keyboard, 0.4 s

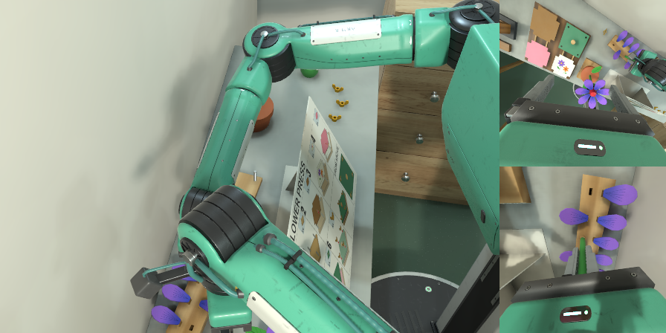R -83 1030 579, 0 100 0, -100 0 2, 13. L -25 681 309, 0 100 0, -13 0 99, 110. Base. Camera 1143, 0 77 64, 100 0 0

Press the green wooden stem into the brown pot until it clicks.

R> d12 r43 w46 x12
